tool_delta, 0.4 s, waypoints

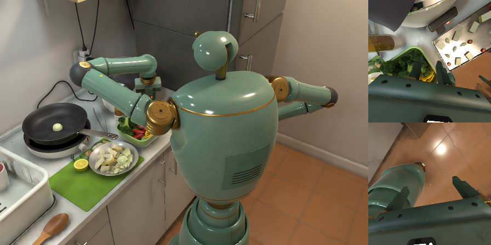R 392 1158 1252, 0 100 0, 91 0 41, 110. L -150 862 1266, -4 99 16, 98 1 19, 34. Base. Camera 1869, 1 61 79, 100 -1 0

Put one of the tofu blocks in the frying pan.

R500500500500500500500 L566594603498508505500 B500500500
